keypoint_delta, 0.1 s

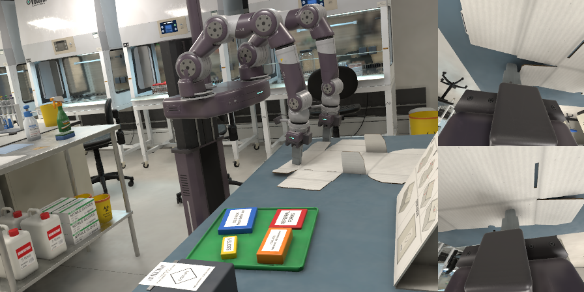R 213 444 1475, -11 97 21, -59 11 -80, 0. L 369 447 1692, -15 98 16, -58 5 -81, 0. Base. Camera 461, -3 23 97, 99 14 0

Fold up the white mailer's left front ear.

R501507500500499504495499497 L499505497497499497502499505 B500500500
